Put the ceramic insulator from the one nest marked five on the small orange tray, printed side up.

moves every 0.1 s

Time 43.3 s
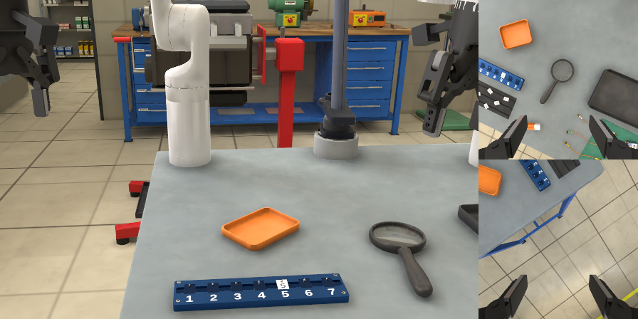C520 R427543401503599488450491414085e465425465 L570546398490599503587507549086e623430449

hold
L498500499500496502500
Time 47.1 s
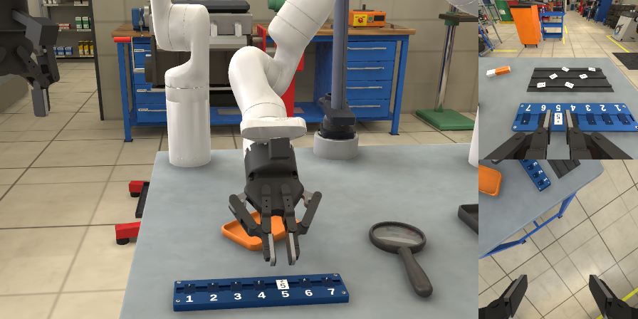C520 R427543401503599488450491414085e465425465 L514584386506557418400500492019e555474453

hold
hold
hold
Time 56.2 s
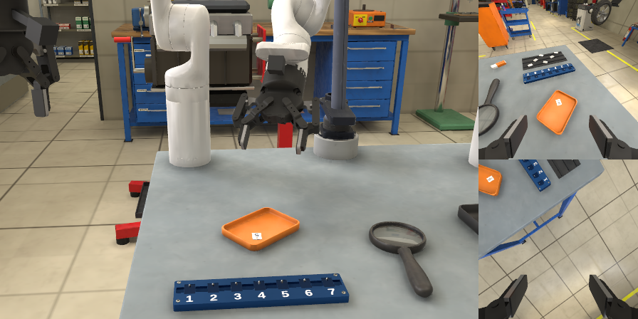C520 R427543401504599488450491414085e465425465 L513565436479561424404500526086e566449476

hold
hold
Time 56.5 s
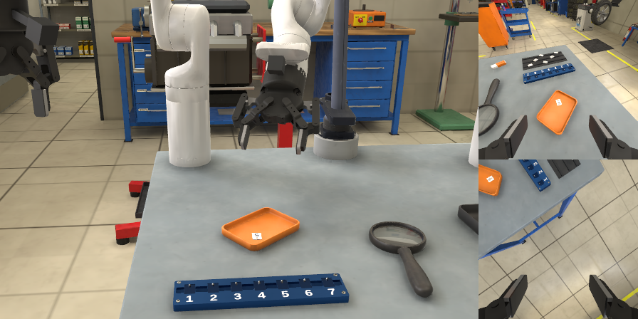C520 R427543401504599488450491414085e465425465 L513565436479561424404500526086e566449476

done
